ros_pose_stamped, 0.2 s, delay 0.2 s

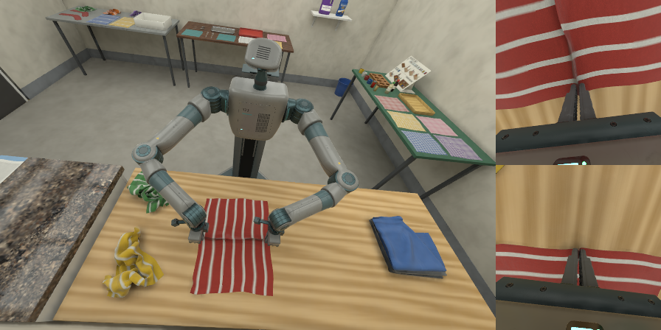R 661 -202 814, 0 0 -100, -100 1 0, 5. L 643 128 814, 1 0 -100, -100 1 -1, 6. Base. Camera 941 -53 1752, -63 4 -77, -6 99 11
right_pose: {position: {x: 0.6614, y: -0.2016, z: 0.8136}, orientation: {x: -0.705, y: 0.710, z: 0.003, w: 0.001}}
right_gripper: {position: 0.0051}
left_pose: {position: {x: 0.6434, y: 0.1283, z: 0.8137}, orientation: {x: -0.705, y: 0.709, z: -0.003, w: 0.001}}
left_gripper: {position: 0.0062}
base: {forward: 0.0000, left: 0.0000, turn_left: 0.000}

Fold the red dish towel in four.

right_pose: {position: {x: 0.6602, y: -0.2014, z: 0.8165}, orientation: {x: -0.708, y: 0.707, z: 0.003, w: -0.001}}
right_gripper: {position: 0.0068}
left_pose: {position: {x: 0.6430, y: 0.1286, z: 0.8167}, orientation: {x: -0.705, y: 0.709, z: -0.002, w: 0.001}}
left_gripper: {position: 0.0075}
base: {forward: 0.0002, left: 0.0000, turn_left: 0.000}
